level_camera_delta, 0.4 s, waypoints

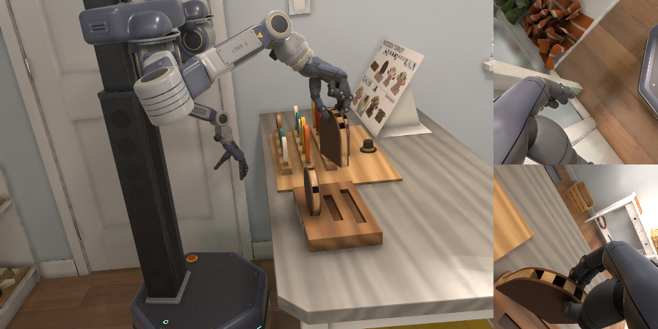R 170 315 983, 9 96 -27, 97 -2 25, 15, tips 15 30 124, 23 61 126, 7 61 125, -10 43 56, -22 42 51. L -154 748 1670, -42 91 6, -90 -42 12, 96, tips 15 12 123, 21 -106 124, 4 -106 125, -13 -107 122, -28 -104 102. Base. Camera 1310, -4 40 92, 99 11 0

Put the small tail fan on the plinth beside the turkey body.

R481554427499519500485t502519494i498489497m499490496r500499500l500500500 L500500500 B500500500
